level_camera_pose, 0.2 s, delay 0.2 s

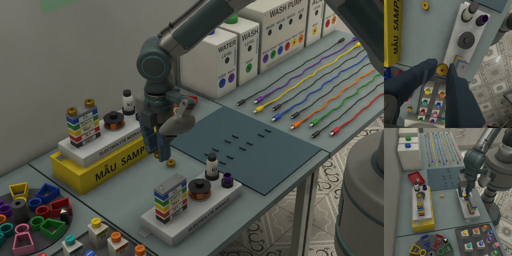R -85 763 1050, 1 100 0, 74 -1 -68, 24. Base. Camera 943, -1 55 84, 100 2 0
R479691512501600500574499432024 B500500500

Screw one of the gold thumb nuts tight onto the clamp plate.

R480694494501600499574498432019
